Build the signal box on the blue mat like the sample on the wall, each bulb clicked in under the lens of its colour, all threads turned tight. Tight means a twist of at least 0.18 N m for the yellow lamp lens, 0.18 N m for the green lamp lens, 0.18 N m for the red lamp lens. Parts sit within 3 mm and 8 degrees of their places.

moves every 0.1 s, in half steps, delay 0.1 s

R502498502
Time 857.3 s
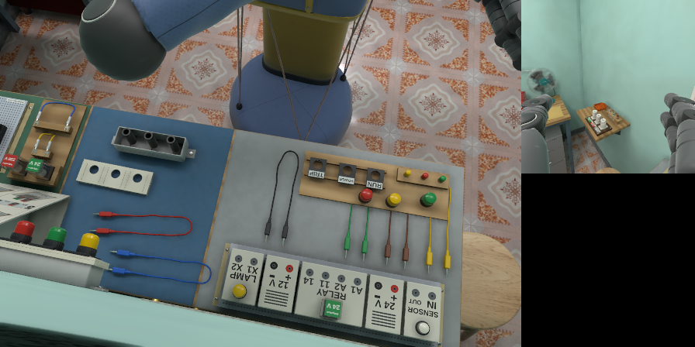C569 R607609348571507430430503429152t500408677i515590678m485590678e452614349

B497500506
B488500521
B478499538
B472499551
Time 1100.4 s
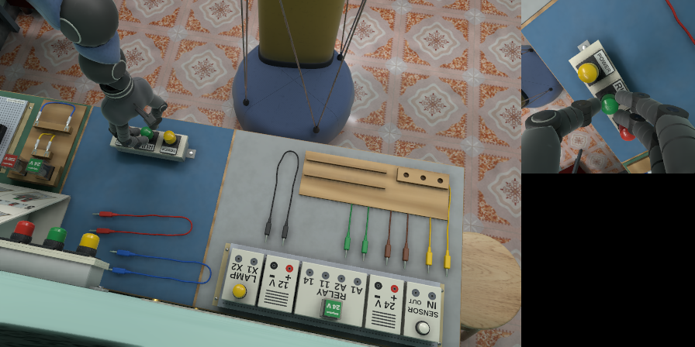C569 R431709358501600500423500436017t500478677i515518678m485519678e356586428

R504498500500596500500t500511496i500496498m500494498
R502498502500598500500t500517494i500493497m500488496e496512500
R502498502500598502500i500491496m500487495
R502498502500598502500t500515494i500491497
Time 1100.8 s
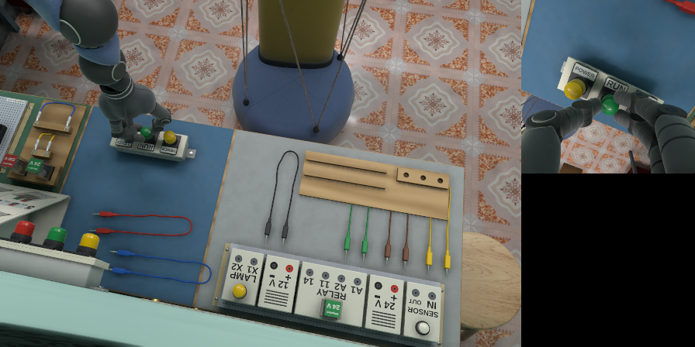C569 R431709358501600500400501500014t500481676i515517677m485518678e356587427

R500498502500598500500e492514503
R500498502498598500500
R500498502498598500500e494510504
R500498502500596500500
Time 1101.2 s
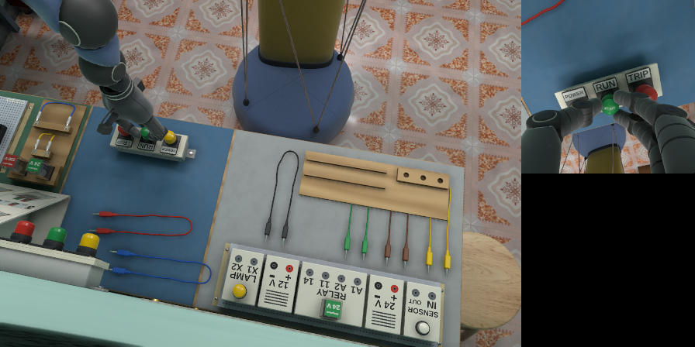C569 R431709357500600499425501567014t500481676i515517677m485518678e355589427

R500498502500598500500
R502498502500598500500e494514500
R502498504500598500500
R502498504500596500500e494512502
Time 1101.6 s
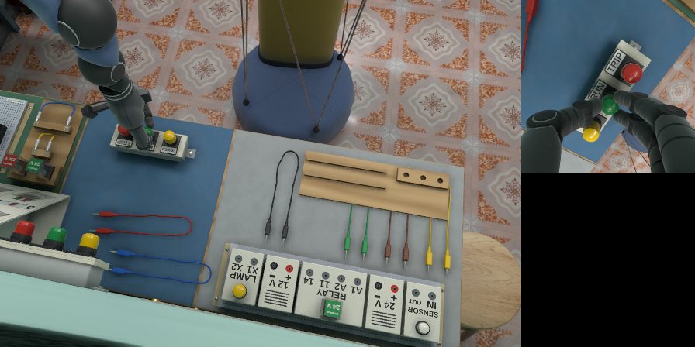C569 R430709357500600500488501599014t500481676i515517677m485518678e354592427

R502498504500598500500
R502498504500598500500e494512502
R502498504500598500500
R502498504500598500500e494512502
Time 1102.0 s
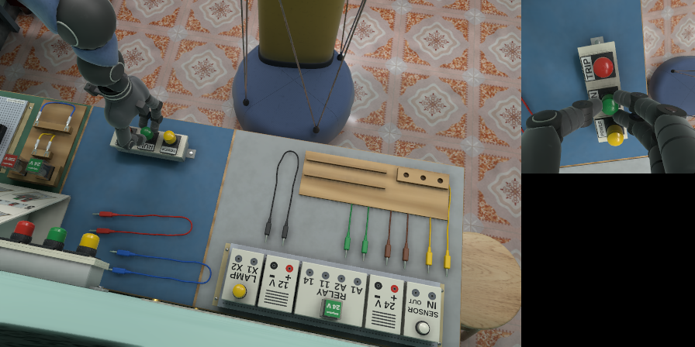C569 R430709357500600500557500582014t500481676i515516677m485518677e353593427

R502498504500596500500
R504498502500598500500e496512500
R504498502500598500500
R504498502500598500500e494510502
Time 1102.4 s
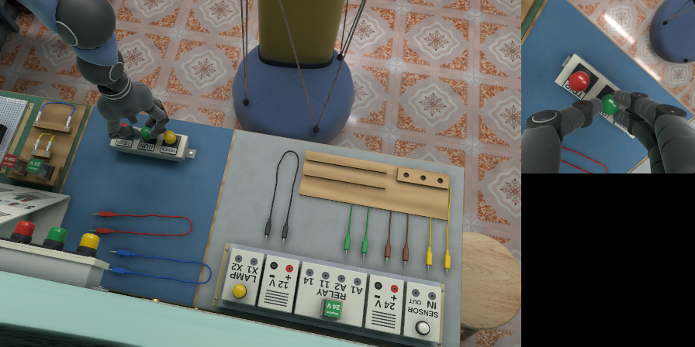C569 R430709358500600500597500524014t500481676i515516677m485518677e353595427

R504498502498598500500
R504498502498598500500e494510504
R504498502500598500500
R504498502500598500500e496512500
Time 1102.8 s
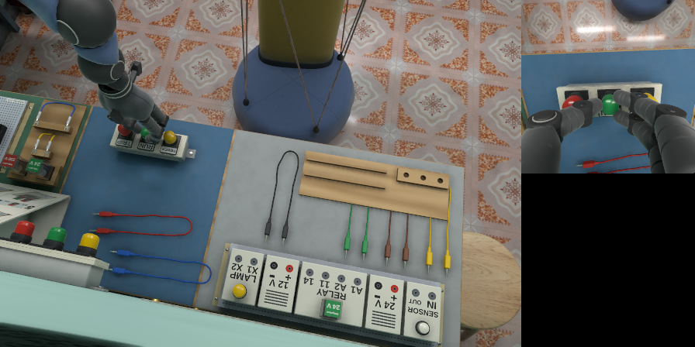C569 R430709358500600499593500462014t500481676i515516677m485518677e352596428

R504498502500598500500
R504498502498598500500e496510502
R502500500498598500500t500515494i500495498m500487496
R502500498500578500500
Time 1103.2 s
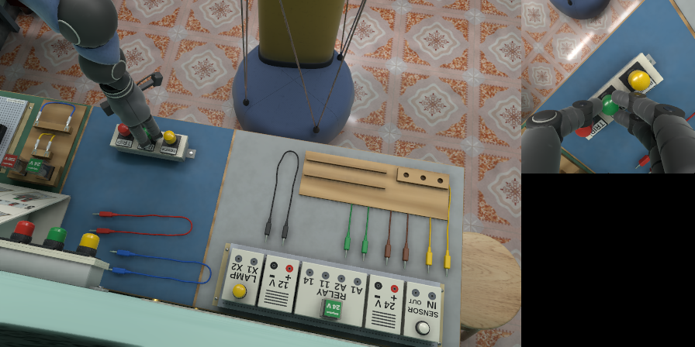C569 R431709359500600500545500411012t500481676i515513676m485519678e352598427

R500500498500540500500i500499500m500485495
R498500498
hold
hold
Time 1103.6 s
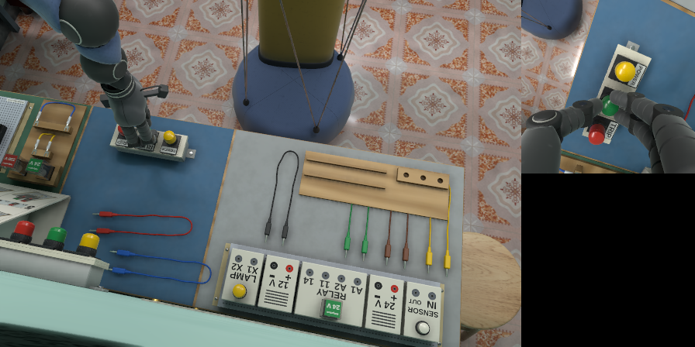C569 R431709359500600500512500401011t500481676i515511676m485520678e352599427

Rt500507498m500492498
Rt500501500m500499500
R498498500t500499500i500502500m500501500
Rt500498500i500503500m500503500
Rt500497499i500505500m500504499
Rt500494500i500511501m500506500
Rt500493500i500514502m500503500
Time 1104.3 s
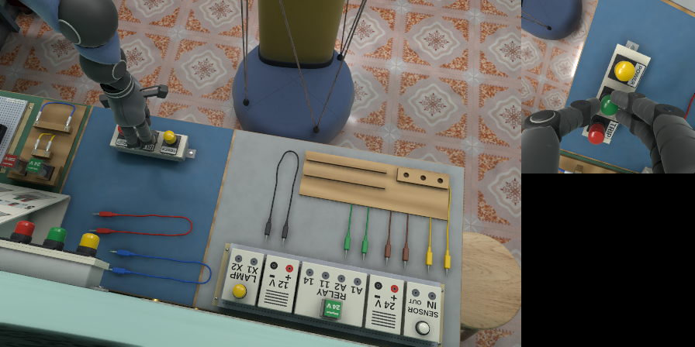C569 R431709358500600500512500401017t500478676i515513675m485522678e352599427

R500498500500500500500t500496500i500514502
Rt500499500i500507502
Ri500501501
hold
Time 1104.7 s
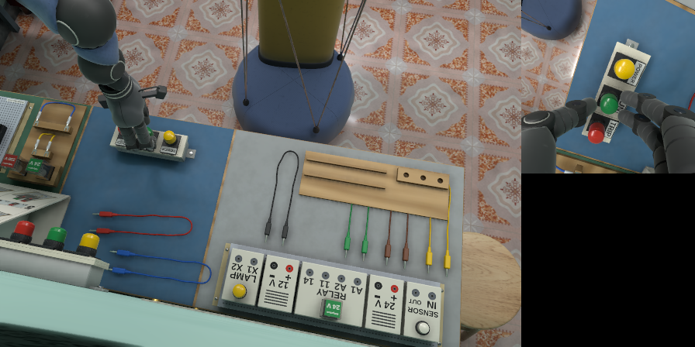C569 R430709358500600500511500401031t500473676i515527678m485526678e352599427

R502498502
hold
hold
hold
R502476502e505472510
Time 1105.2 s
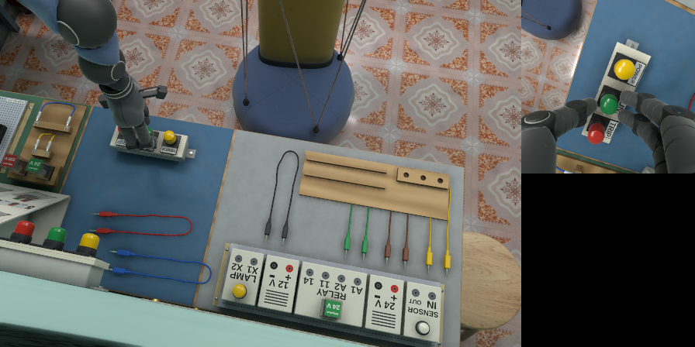C569 R430709358500600500512500401030t500473676i515526678m485526678e352599427

R502454502498496500500t500495500i500505500m500505500e509450517
R502442498492486503500t500487500i500513500m500513500e504456524
R502448498486476505500t500486500i500514500m500514500e498478524
R500458496485470507500e496488522
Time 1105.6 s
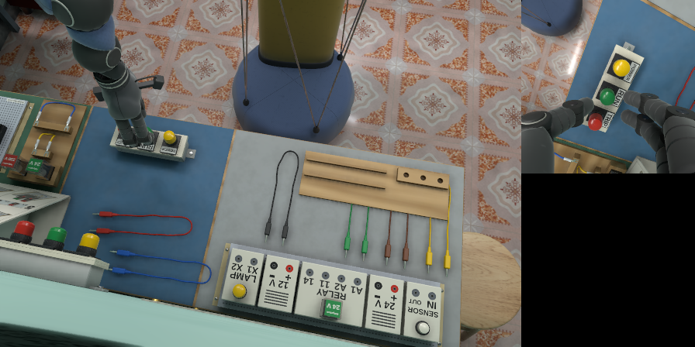C569 R430700358499600495521495402051t500462676i515536678m485536678e353590431

R500464494485468509500
R502468494485468511500
R502468494485468511500
R502468494485468511500
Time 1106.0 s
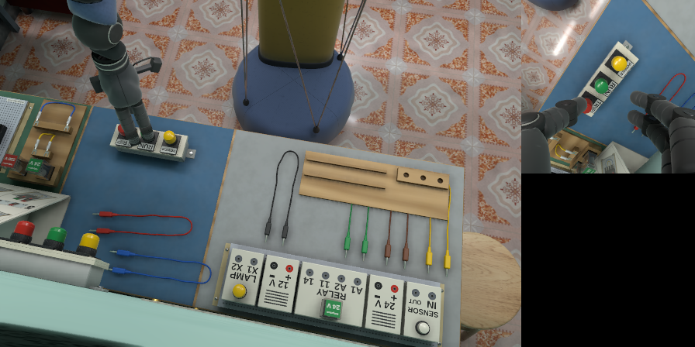C569 R430694356495599484541487410059t500458676i515540678m485540678e352588434

R502470494485468513500
R502470494485468513500e495494518
R502472496487472513500e494494521
R502482498491484509500
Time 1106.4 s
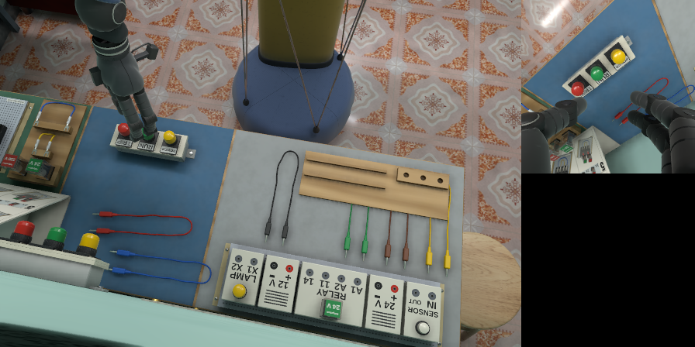C569 R430688354492596472562483424059t500458676i515540678m485540678e351586438

hold
hold
hold
hold
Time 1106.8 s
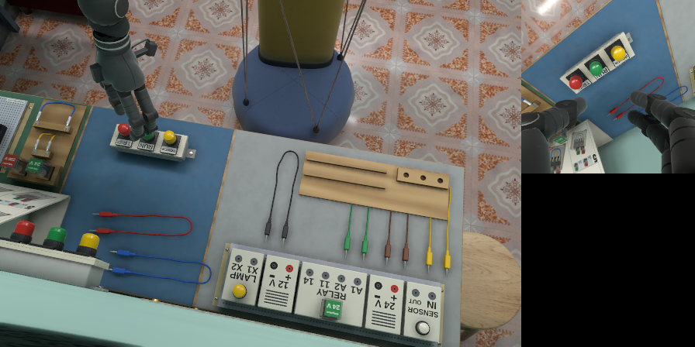C569 R429687353490594469566483427059t500458676i515540678m485540678e351585439

hold
hold
R502496502
hold
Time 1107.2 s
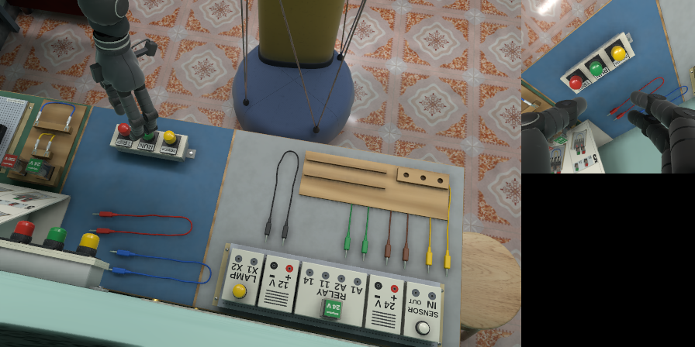C569 R430686354490594469566483427059t500458676i515541678m485540678e351585439

hold
hold
hold
hold
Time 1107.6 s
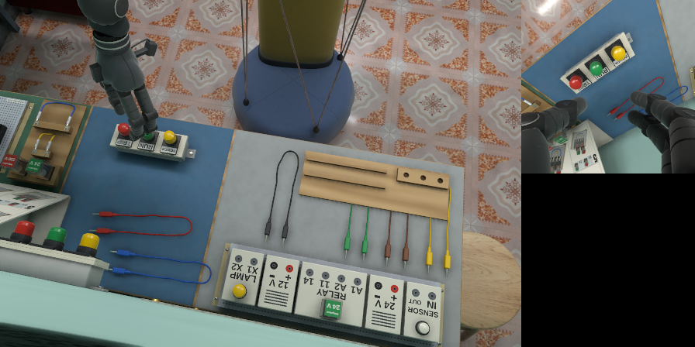C569 R429686354490594469566483427059t500458676i515541678m485540678e351585439

done
